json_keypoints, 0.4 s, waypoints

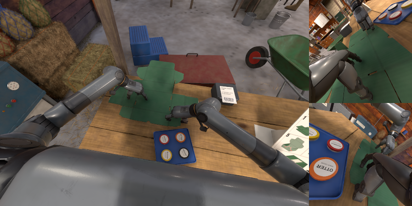R 394 -68 5, 1 8 -100, 13 99 8, 33, tips 17 11 110, 27 79 110, 6 44 75, -13 40 67. L 508 174 15, 0 -2 -100, -18 98 -2, 68, tips 17 12 121, 28 -99 125, 6 -44 75, -13 -40 67. Base. Head 9 59. Camera 113 9 635, 51 8 -86, 15 -99 0
{"right": {"points": [392.4, -77.6, 124.5, 390.8, -94.7, 2.8, 397.7, -41.8, 7.0], "thumb": [16.7, 11.5, 110.0], "index": [26.9, 79.0, 110.5], "middle": [5.6, 43.9, 74.7], "ring": [-13.1, 40.1, 66.9]}, "left": {"points": [507.3, 176.6, 135.4, 500.2, 216.9, 14.4, 515.7, 130.7, 16.5], "thumb": [16.8, 12.4, 121.5], "index": [28.4, -99.3, 125.0], "middle": [5.6, -44.1, 75.3], "ring": [-13.1, -40.0, 67.0]}, "base": [0.0, 0.0, 0.000], "head": [0.153, 1.030]}

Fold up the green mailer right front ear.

{"right": {"points": [394.1, -65.0, 156.3, 392.4, -79.6, 34.5, 398.9, -29.4, 39.0], "thumb": [16.4, 14.2, 109.6], "index": [27.0, 79.5, 110.4], "middle": [5.6, 43.9, 74.5], "ring": [-13.1, 40.1, 67.0]}, "left": {"points": [506.5, 177.4, 122.3, 499.8, 210.5, 1.6, 512.3, 139.0, 3.1], "thumb": [16.1, 7.5, 122.4], "index": [27.4, -90.8, 127.1], "middle": [5.6, -43.4, 75.3], "ring": [-13.0, -40.2, 67.1]}, "base": [0.0, 0.0, 0.001]}
